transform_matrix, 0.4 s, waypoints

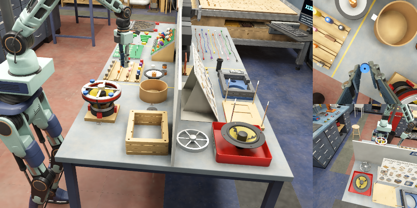R 461 259 178, 1 0 -100, 74 -68 1, 23. Base. Camera 757 -1196 831, -6 85 -53, 99 10 4
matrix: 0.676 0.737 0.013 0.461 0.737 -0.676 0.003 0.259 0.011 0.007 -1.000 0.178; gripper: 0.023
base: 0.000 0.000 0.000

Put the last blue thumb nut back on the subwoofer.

matrix: -0.140 0.990 0.006 0.453 0.990 0.140 -0.004 0.178 -0.005 0.005 -1.000 0.193; gripper: 0.019
